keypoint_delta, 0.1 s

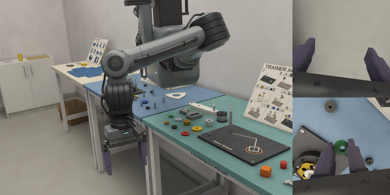R -50 498 2162, 0 100 1, 98 0 -19, 26. L -88 429 749, 0 100 0, -92 0 -39, 94. Base. Camera 601, -2 30 95, 100 7 0

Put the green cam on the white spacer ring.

R458481477527501497474500499 L500500500 B500500500
